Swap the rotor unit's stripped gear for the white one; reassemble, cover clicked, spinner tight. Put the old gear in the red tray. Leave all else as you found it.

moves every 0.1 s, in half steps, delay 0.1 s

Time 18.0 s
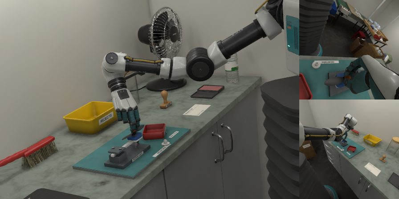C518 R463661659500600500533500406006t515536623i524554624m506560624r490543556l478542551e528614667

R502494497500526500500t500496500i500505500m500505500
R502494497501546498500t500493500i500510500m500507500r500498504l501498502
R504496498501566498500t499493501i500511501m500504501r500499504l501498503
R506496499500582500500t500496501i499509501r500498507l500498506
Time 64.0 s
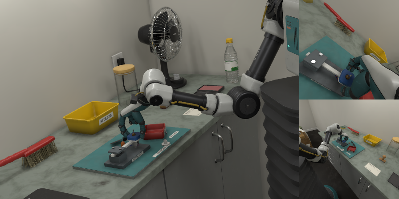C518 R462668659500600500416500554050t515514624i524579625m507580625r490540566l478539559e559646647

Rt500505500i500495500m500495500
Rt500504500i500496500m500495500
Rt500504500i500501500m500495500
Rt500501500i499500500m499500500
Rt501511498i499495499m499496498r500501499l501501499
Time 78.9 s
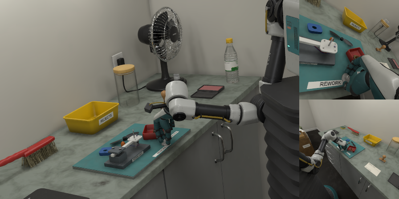C518 R489679664500600500454500589023t515528624i524566626m506566625r490540566l478539559e577654643

hold
hold
R500496500
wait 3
Rt500505500i500494500m500496500
hold
Rt500505500i500494500m500496500
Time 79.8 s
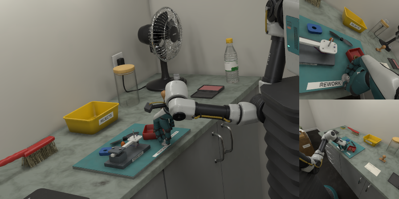C518 R489679664500600500454500589021t515529624i524565626m506565625r490540566l478539559e577654643

Rt500504500i500494500m500496500
Rt500504500i500494500m500496500
Rt500504500i500494499m500496500
Rt500504500i499494499m500495500
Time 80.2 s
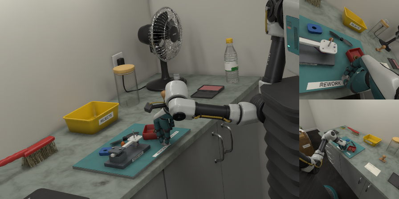C518 R489679664500600500454500589008t515535624i524556626m506559625r490540566l478539559e577654643

Rt500502499i499498499m500499499
Rt501507498i499497499m500498499r500500499l501500499
Rt501512495i499495498m499496497r500500497l501500497
R501492498t501511496i499495498
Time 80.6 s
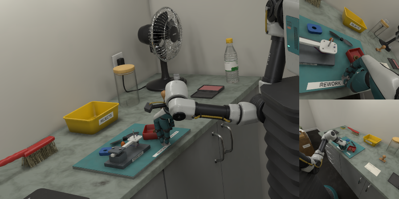C518 R489679664500600500454500589006t515535624i524554625m506558625r490540566l479539559e577654643

R501484498t501508497r500500497
R499474497t501507498m500495498r500500497l501500497
R502464497i499496499
R501458498i499497499r500500497
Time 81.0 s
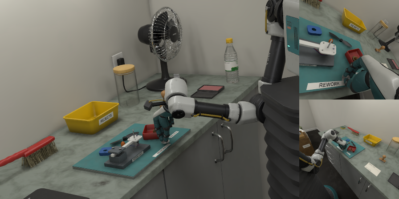C518 R488676664500600500454500589004t515537624i524553625m506558625r490540562l479539556e576653643

R497454498r500500497l500500498
R486446495
R471436490
R447436486t500508498r500501498l500501499
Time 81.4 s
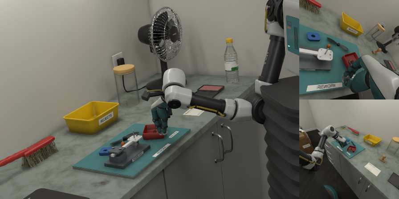C518 R487667664500600500454500589004t515537624i524553625m506558625r490540559l479539553e571652641

R424446480
R417462480
R423480482r499501499l500501499
R440494486t500509497i499496499
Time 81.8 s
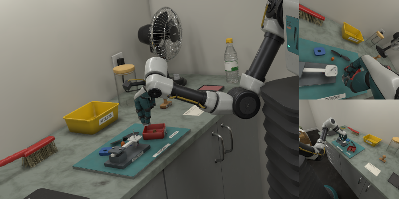C518 R472656660500600500454500589004t515537624i524553625m506558625r491540557l479540552e555643639

R462504489t501511497i499495499m500495498r499502499l500501499
R480506494t501512496i499494498m500494498l500501499
hold
R501496498m500493497
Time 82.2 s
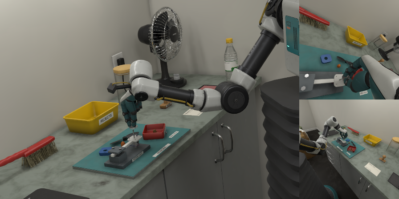C518 R462656658501600500454501589003t515537624i524553626m506558625r490542556l478541551e548638639

Rt500509497i498497499m500493497r500501500
Rt500507498i499498499m500494497
R502498497
R501502496501500503500
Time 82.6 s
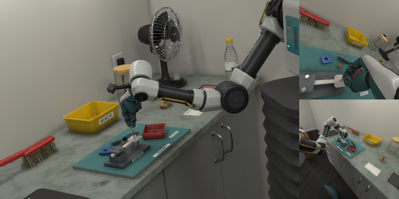C518 R462656658500600500454500589003t515537624i524553625m506559625r490543556l478542551e548637639

R502506497
R503510499
R501510498
R501506498
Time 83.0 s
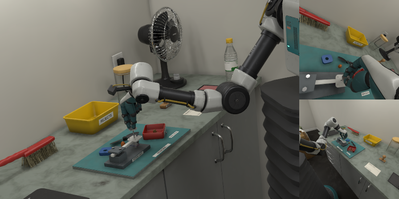C518 R462658658499600500454500589004t514537624i524552625m506558625r490543556l478542551e549638639

R504502498t501509497
hold
hold
R501496498t501509497
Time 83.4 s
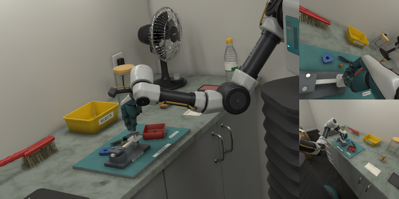C518 R462660658499600500454500589003t515537624i524553625m506558625r490543556l478542551e550639639

hold
R503502499t501510497i499496499m499493497
R503510499
R501520498
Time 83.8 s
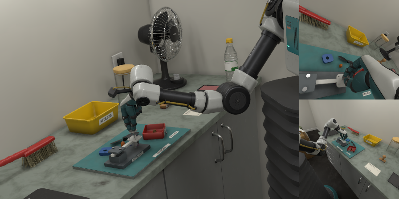C518 R462660658499600500454500589003t515537624i524553625m506558625r490543556l478542551e550639639

R501524498t501511496
R503520499
R503516499t501512496
R503518499
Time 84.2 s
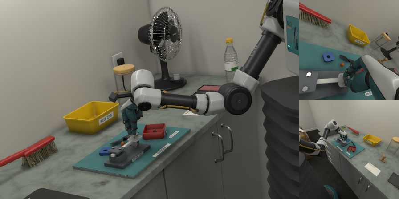C518 R462664658498600500454499589002t515537624i524551625m505557624r490543556l478542551e551639639

R500512500
hold
hold
R501496498500498500500t500509497i499498499m500496498
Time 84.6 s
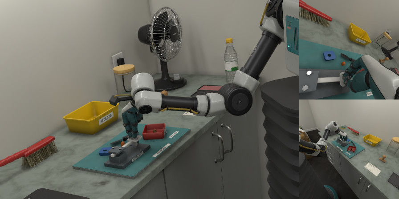C518 R462667658499600500454500589002t516537624i524552625m505557625r490543556l478542551e551640639

Rt500503499i500499499m500498499
Rt500499500i500501500m500501500
R503496499500502500500t500497500i500503500m500503500
R503488499t500495500i500505500m500505500
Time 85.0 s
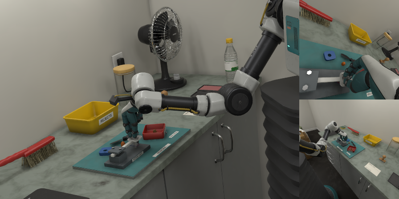C518 R462667658499600500453500588005t515535624i524552625m505558625r490543556l478542551e551640639

R504480498t500483500i502522500m500517500r500498503l500498504
R502462497t500479500i501526500m500520501r500499503l500499503
R499450497t500484500i499520500m501515501r500498507l501498506
R493460500500492500500r500500504l501499503
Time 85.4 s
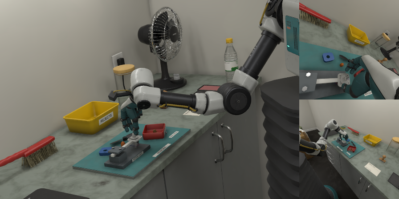C518 R462661658499600500454500589042t515518624i526575625m505576625r490542559l478540554e550639639

R484476502502484501500t500498500r500500503l500500502
R471486504502478501500r500500502l500500502
R461492505500472500500r500500502
R455500506500468500500r500500502
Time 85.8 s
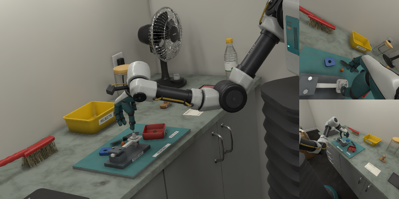C518 R456657659499600500443499582050t515514624i524579625m506579626r490541563l478539557e547637640

R451504505500466500500r500500502l501500502
R451508505500464500500
R452514506499464502500r500499501
R458522505499464502500
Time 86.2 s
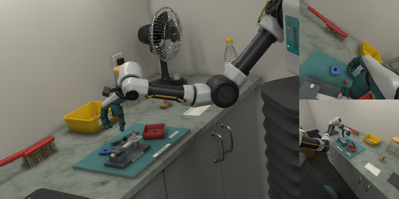C518 R445659660500600500423500564050t515514624i524579625m506579626r490541566l479539559e542633645

R461528505501464503500
R464534503501464503500
R471540504500466500500
R482540502500468500500
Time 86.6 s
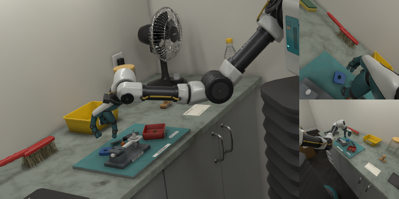C518 R436667662500600500409500541050t515514624i524579625m506579626r490540566l479539560e539630649

R490536500499472502500
R498530499499478502500
R501520498502484501500
R503510499502492501500
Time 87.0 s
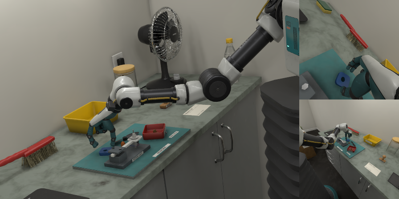C518 R434674662500600500403500523050t515514624i524579625m506579626r490540566l479539560e538629653

hold
hold
R504502498500500500500
R505508496500498500500
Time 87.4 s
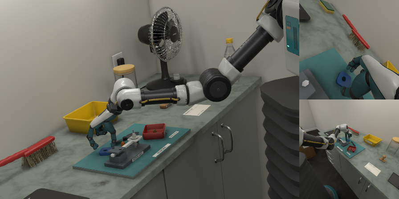C518 R434676662500600500402500521050t515514624i524579625m506579626r490540566l479539560e538630653

R505512496
R502514497
R502512497
R502506497
